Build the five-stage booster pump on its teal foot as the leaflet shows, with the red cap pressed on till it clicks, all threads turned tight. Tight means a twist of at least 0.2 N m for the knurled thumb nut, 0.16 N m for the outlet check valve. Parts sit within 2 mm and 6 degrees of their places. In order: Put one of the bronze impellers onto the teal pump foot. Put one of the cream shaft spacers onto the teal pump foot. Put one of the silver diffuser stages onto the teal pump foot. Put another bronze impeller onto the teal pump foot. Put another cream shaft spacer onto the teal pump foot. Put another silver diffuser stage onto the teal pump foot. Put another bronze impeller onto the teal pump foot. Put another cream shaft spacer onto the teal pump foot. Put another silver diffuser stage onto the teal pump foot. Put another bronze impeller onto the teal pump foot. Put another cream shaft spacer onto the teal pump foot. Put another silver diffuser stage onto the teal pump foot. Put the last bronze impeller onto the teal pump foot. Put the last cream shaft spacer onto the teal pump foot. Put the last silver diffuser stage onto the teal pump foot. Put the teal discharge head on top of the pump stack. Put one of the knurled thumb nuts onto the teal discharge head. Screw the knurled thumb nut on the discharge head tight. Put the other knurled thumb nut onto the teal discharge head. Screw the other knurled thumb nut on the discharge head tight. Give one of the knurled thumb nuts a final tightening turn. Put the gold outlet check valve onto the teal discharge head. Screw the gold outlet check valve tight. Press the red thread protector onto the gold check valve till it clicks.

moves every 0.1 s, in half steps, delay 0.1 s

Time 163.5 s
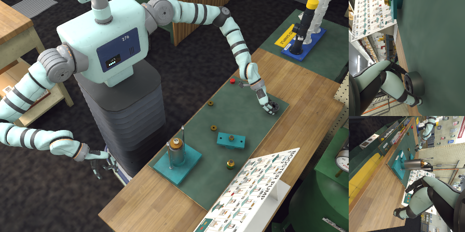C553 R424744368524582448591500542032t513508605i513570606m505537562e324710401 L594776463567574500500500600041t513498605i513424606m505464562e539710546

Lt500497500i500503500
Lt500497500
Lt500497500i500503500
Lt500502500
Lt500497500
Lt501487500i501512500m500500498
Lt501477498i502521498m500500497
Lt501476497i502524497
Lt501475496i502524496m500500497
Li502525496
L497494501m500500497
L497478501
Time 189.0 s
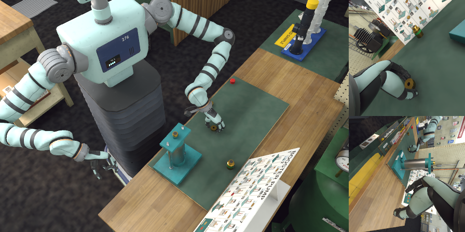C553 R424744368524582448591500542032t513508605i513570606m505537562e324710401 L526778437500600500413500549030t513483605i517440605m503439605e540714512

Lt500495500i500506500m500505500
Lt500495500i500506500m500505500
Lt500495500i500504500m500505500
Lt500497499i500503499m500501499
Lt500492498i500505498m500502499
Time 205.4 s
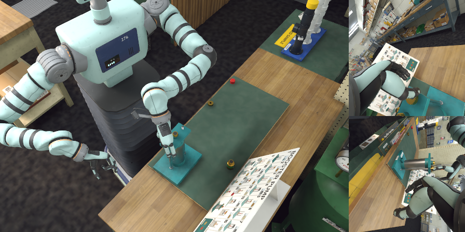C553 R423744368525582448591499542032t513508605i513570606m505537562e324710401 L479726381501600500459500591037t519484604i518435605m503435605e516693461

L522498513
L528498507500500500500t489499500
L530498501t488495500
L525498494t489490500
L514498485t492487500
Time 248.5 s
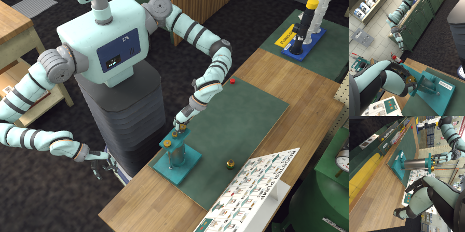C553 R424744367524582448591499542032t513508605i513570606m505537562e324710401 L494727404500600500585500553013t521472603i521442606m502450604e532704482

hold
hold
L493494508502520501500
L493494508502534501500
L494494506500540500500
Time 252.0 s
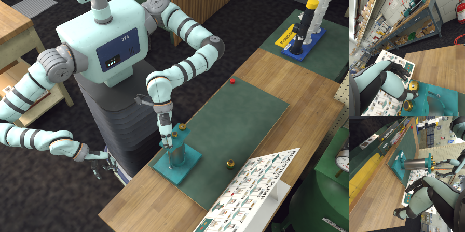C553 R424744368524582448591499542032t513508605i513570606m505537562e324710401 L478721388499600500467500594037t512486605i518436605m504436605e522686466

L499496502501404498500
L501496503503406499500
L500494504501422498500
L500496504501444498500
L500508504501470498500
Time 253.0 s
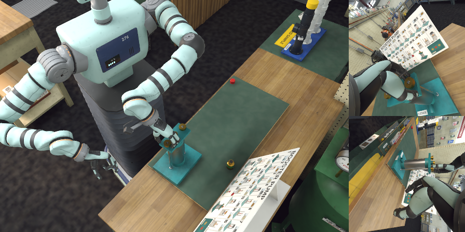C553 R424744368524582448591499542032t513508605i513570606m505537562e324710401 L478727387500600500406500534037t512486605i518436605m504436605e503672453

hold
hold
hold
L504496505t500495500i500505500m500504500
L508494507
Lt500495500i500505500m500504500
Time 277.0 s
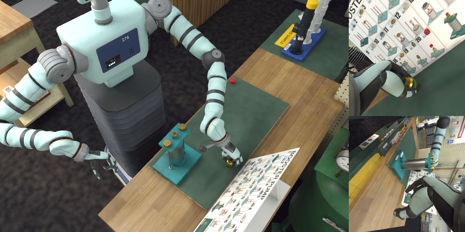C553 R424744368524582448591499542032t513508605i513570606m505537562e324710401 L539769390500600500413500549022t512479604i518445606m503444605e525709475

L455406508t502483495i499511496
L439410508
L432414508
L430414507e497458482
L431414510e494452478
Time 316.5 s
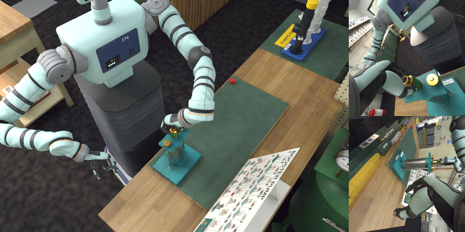C553 R424744367524582448591499542032t513508605i513570606m505537562e324710401 L485720395499600500595501468020t517477604i516442605m503447604e510690456

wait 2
Lt498483494i501512496m501504498
Lt501500500i500501500m500501500
Lt500501500i500499500m500499500
Lt500501500i499499500m500498500
Lt500501500i499498500m500497500
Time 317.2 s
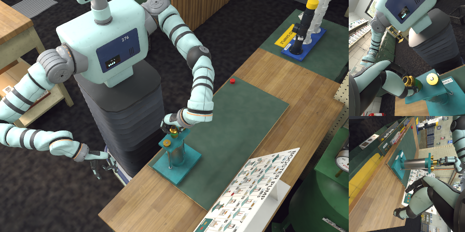C553 R424744368524582448591499542032t513508605i513570606m505537562e324710401 L485719396500600500594501466024t518480605i516441605m503445605e509689456

L501498505t500501500i500497500m500497500
Lt498508500i500492500m500491500
Lt497508500i501493500m501491500
Lt496506500i501497500
Lt497502500
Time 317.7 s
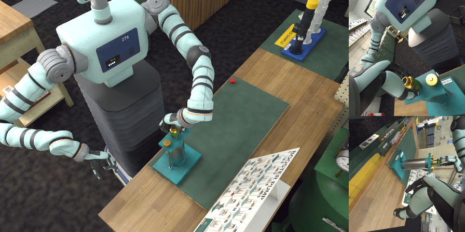C553 R424744368524582448591499542032t513508605i513570606m505537562e324710401 L485719396500600500594500466037t516485605i516434605m503437605e509689456

Li501501500
hold
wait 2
L500496504500488500500
L500496504500466500500
L501498505500440500500e541544533
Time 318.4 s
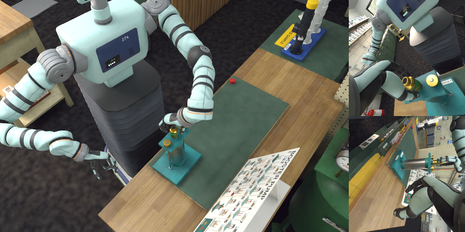C553 R424744368525582448591499542032t513508605i513570606m505537562e324710401 L485719396500600501596500473041t513488605i518434605m503434605e510690457

L502498504500412500500
L502498504500398500500
L501496505497394501500
L500496504497392501500e543528556
L500498504499392502500
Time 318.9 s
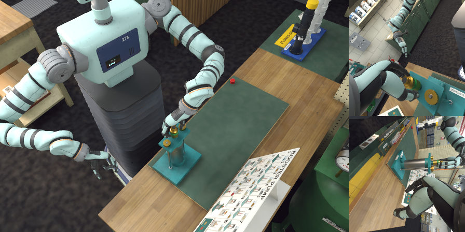C553 R424744368524582448591499542032t513508605i513570606m505537562e324710401 L485719396501600501582498557041t513488605i518434605m504434605e524701470

L500498504499394502500e525496529
L500498504498394499500
L500496504498404499500
L499496502497426501500e497476486
L499496502499454502500
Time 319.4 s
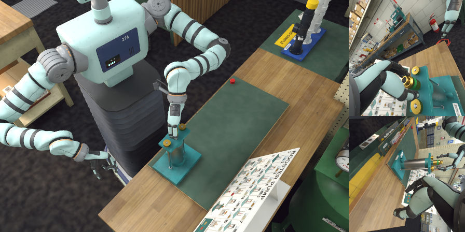C553 R424744368524582448591499542032t513508605i513570606m505537562e324710401 L485720397501600500502500600041t513488605i518434605m504434605e530698476

L501496503500480500500
hold
L500498504500500500500
L500498504
hold
hold
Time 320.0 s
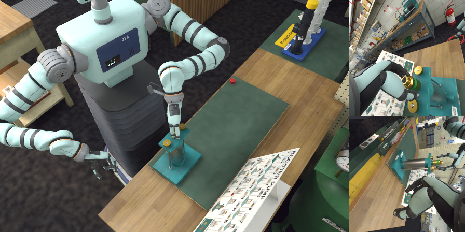C553 R424744368524582448591499542032t513508605i513570606m505537562e324710401 L485720397500600500487500599041t513488605i518434605m504434605e529696474

L501498503t499494499i500505500m500505500
L502500504
Lt500495500i500505500
Lt500496500i500505500m500504500
Lt500497500i500505500m500504500
Lt500496500i500501500m500504500
Lt500496500m500504500
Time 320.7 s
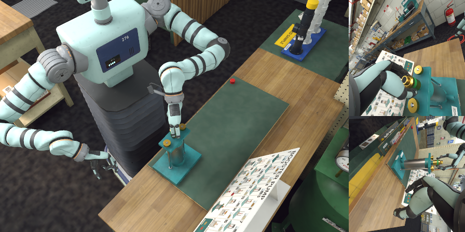C553 R424744368524582448591499542032t513508605i513570606m505537562e324710401 L485720397500600500487500599026t513480604i518441606m504442605e529696475

Lt500499500m500504500
Li500503500m500499500
Lt501487496i500511497m500504498
Lt503474491i499519494m500508497
L500496504500504500500t503472489i499520493m500510496
L500496504499516502500t502478492i499516495m500507498
L500496504499528502500
L500496504500536500500
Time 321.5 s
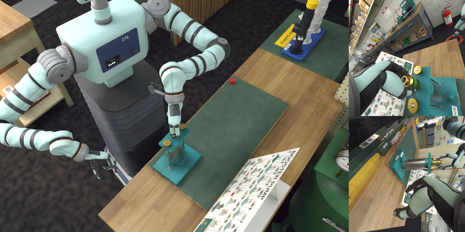C553 R424744368524582448591499542032t513508605i513570606m505537562e324710401 L485720397500600500493500600021t513477604i517442605m503445605e530697475

L498496503500538500500t501478492
L498496503500536500500t500476490i500520493m501507497
L498496503500534500500t499472488i500522492m501507497
L496496502499522502500t498470486i500524491m501508496
L495496504
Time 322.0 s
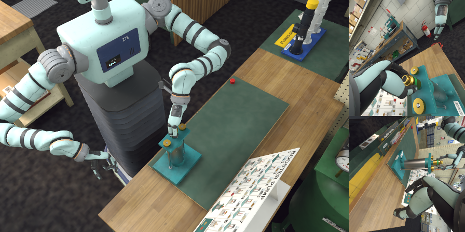C553 R424744368524582448591499542032t513508605i513570606m505537562e324710401 L486720397500600500525500597020t517476604i516441605m503446604e530700477

Lt496470487
L495496504500502500500t496471487
hold
hold
L495496504500516500500t495471487
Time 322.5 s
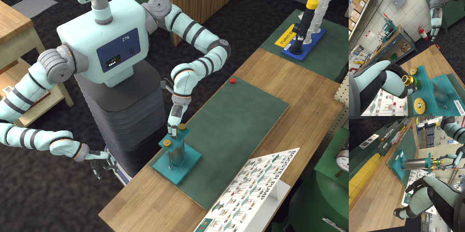C553 R424744368524582448591500542032t513508605i513570606m505537562e324710401 L486720397500600500529500596019t517476604i515441605m502446604e530700477

L495496504500532500500
L495496504500538500500t494471487
L495496504500536500500
L495494504499524502500t492471487i503525491
hold
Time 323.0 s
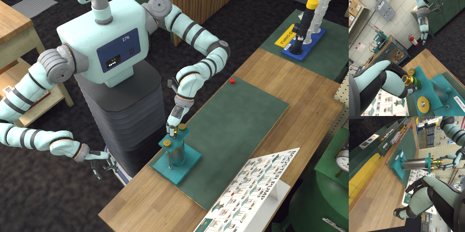C553 R424744368524582448591500542032t513508605i513570606m505537562e324710401 L486720396500600500551500586019t517476604i514441605m502446604e529701477

hold
Lt491471486i494520492m502508497
L497496505502504501500i492518493m502509496
L498496503502518501500
L500496500501530498500t494472487i496521492m503512495e487506487
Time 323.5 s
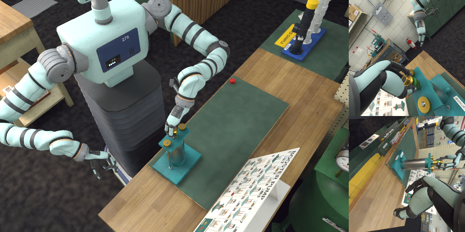C553 R424744368524582448591499542032t513508605i513570606m505537562e324710401 L485720397499600500554500584019t514475604i521443605m501444605e529702477

L503496499500536500500
L502496501500536500500
L502496501500524500500
Lt491471486
hold
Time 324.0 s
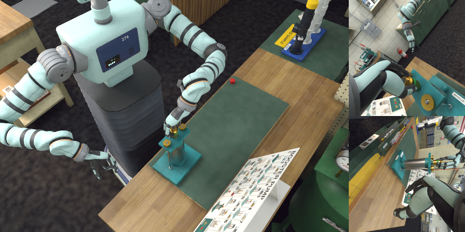C553 R424744368524582448591499542032t513508605i513570606m505537562e324710401 L485720397499600500574500567019t517476604i518444605m503444605e527703474

hold
L503496502500518500500t489471486
L503496502500534500500
L503496502498538499500
L504496500498536499500
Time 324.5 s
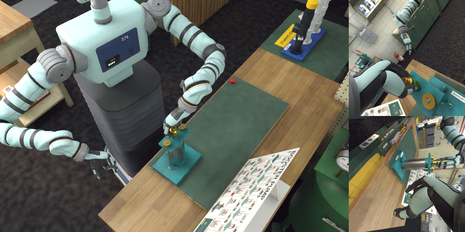C553 R423744368524582448591499542032t513508605i513570606m505537562e324710401 L485720397499600500582501557019t518476604i518444605m503444605e526702473

L504496500501524498500
hold
Lt487472486i499517493
hold
L505496499500504500500
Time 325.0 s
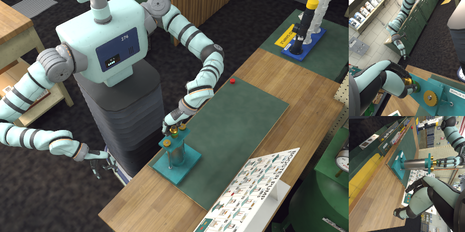C553 R423744368525582448591499542032t513508605i513570606m505537562e324710401 L485720397499600500590500543017t518475604i518446605m504444605e524701470

L507496497500516500500
L507496497501530498500
L507496497501538498500
L507496497498536499500
L506496494498522499500t498472487i499516494m500511496
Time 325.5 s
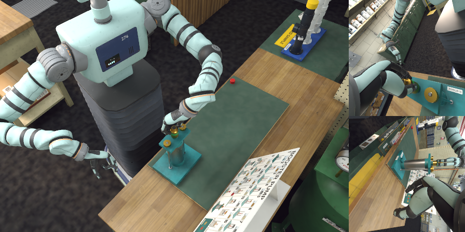C553 R423744368525582448591499542032t513508605i513570606m505537562e324710401 L485720398499600500597501523014t518473603i518449604m504444605e521699467

L504496493501510498500
hold
hold
L505496496500514500500
L506496494500530500500t494476488i498517493
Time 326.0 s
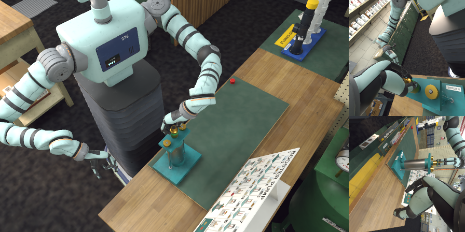C553 R424744368525582448591499542032t513508605i513570606m505537562e324710401 L485720398499600500599501514013t522471603i519448604m503444605e520698466

L504496493501536498500
L503496495499534497500t494476488i498516493
L503496495499520497500
L505494496501506498500
L504494498
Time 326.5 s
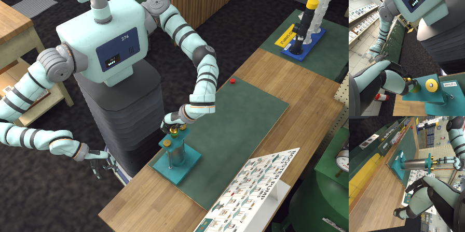C553 R424744368524582448591499542032t513508605i513570606m505537562e324710401 L485720397499600500599501488009t525468602i519447604m503445605e515694461

hold
Lt495480490m501509496
Lt494488495i498509496m501504498
Lt491506501i499497500m501495500
Lt490519503i499488501m501489500
Lt489522503i500487501m500489501
Lt489520501i499488500
Lt493508500i499495500m500497500
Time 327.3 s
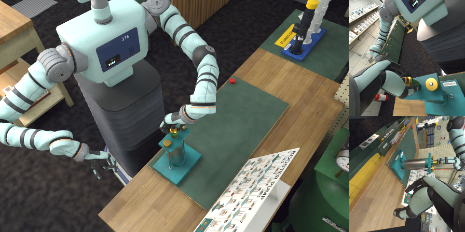C553 R424744368524582448591500542032t513508605i513570606m505537562e324710401 L485720397499600500599501488027t520478604i518440605m504438605e515693460

L499496506t497501500i499500500
Lt499498500m500501500
hold
L501494503
L501476503
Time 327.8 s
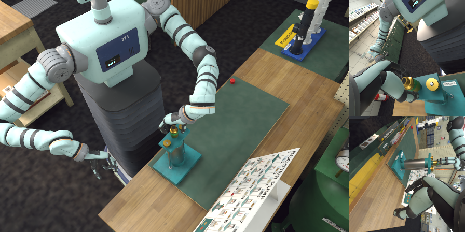C553 R424744368524582448591499542032t513508605i513570606m505537562e324710401 L485720396500600500599500488043t512489604i518433605m503433605e515693460

L501454505
L506446513500494500500
L514452527500488500500
L526472546500478500500
L538494562500468500500
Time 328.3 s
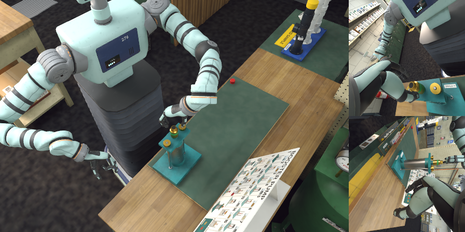C553 R423744368525582448591499542032t513508605i513570606m505537562e324710401 L487710399500600500600500493042t512489604i518434605m503434605e518688462

L542508570502464501500
L542516570501464503500e557542580
L539522567502462501500e547544581
L537526564502462501500
L538530562502464501500
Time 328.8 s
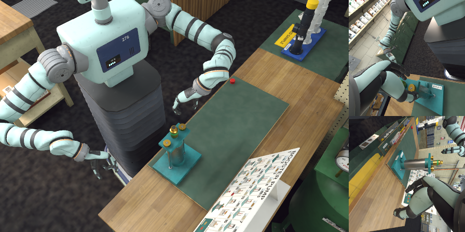C553 R424744368525582448591499542032t513508605i513570606m505537562e324710401 L496712414500600500598500522042t512489604i518434605m503434605e535698483

L538534562502464501500
L537536564500464500500
L537536564500464500500
L538536562502464501500
L538534562502464501500e501526589
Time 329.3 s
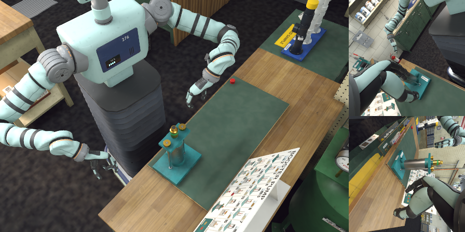C553 R424744368525582448591499542032t513508605i513570606m505537562e324710401 L508722432500600499582500558042t512489604i517434605m503434605e542706509

L536534561500464500500
L536536561500464500500
L536536561502464501500
L536534561503464499500
L536534561501464498500e476508583
